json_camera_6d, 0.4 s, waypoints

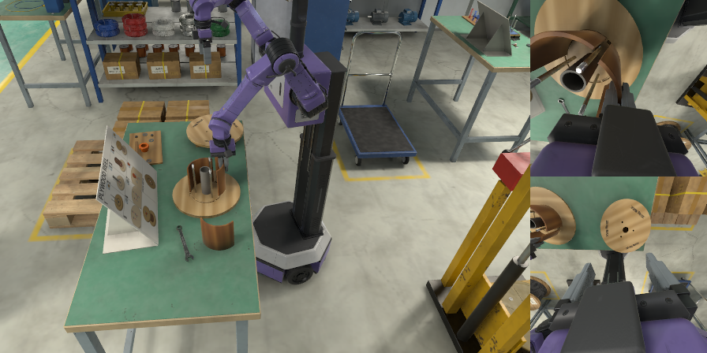R -251 -506 1612, -3 75 66, -30 -63 71, 94. L -165 -36 1529, -2 76 65, 99 -9 14, 9. Base. Camera 1981, 3 -75 -66
{"right": {"position": [-0.251, -0.506, 1.612], "rotation": [-0.952, 0.175, -0.250, -0.303, -0.633, 0.712], "gripper": 0.094}, "left": {"position": [-0.165, -0.036, 1.529], "rotation": [-0.165, -0.649, 0.743, 0.986, -0.092, 0.139], "gripper": 0.009}, "base": [0.000, 0.000, 0.000]}

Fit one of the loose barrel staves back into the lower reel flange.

{"right": {"position": [-0.251, -0.506, 1.612], "rotation": [-0.952, 0.175, -0.249, -0.303, -0.633, 0.712], "gripper": 0.094}, "left": {"position": [-0.169, -0.031, 1.535], "rotation": [-0.140, -0.653, 0.744, 0.990, -0.068, 0.127], "gripper": 0.007}, "base": [0.000, 0.000, 0.000]}
